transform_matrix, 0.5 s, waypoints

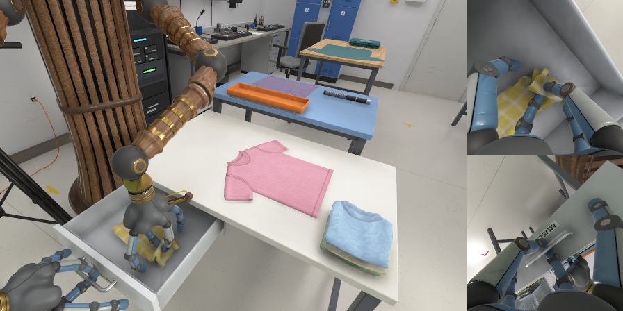R 748 -262 625, -27 73 -63, -22 59 78, 0, tips 0 -8 178, 115 0 177, -2 5 175, -116 0 177. L 753 -81 606, 20 8 -98, 90 37 22, 0, tips 0 8 179, 76 0 179, -1 -11 178, -75 0 179. Base. Camera 1191 -205 1231, -63 53 -57, 61 79 6
right matrix: -0.936 -0.221 -0.272 0.748 -0.351 0.589 0.728 -0.262 -0.001 0.778 -0.629 0.625; gripper: 0.000; thumb: 0.000 -0.008 0.178; index: 0.115 0.000 0.177; middle: -0.002 0.005 0.175; ring: -0.116 0.000 0.177
left matrix: -0.376 0.904 0.202 0.753 0.927 0.368 0.078 -0.081 -0.004 0.217 -0.976 0.606; gripper: 0.000; thumb: 0.000 0.008 0.179; index: 0.076 0.000 0.179; middle: -0.001 -0.011 0.178; ring: -0.075 0.000 0.179
base: 0.000 0.000 0.000

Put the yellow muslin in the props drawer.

right matrix: -0.936 -0.221 -0.273 0.748 -0.351 0.590 0.728 -0.262 0.000 0.777 -0.630 0.625; thumb: 0.000 0.016 0.161; index: 0.116 0.000 0.176; middle: 0.000 -0.024 0.152
left matrix: -0.377 0.925 0.038 0.751 0.926 0.377 0.013 -0.082 -0.002 0.040 -0.999 0.603; thumb: 0.000 -0.017 0.161; index: 0.075 0.000 0.179; middle: 0.000 0.025 0.151
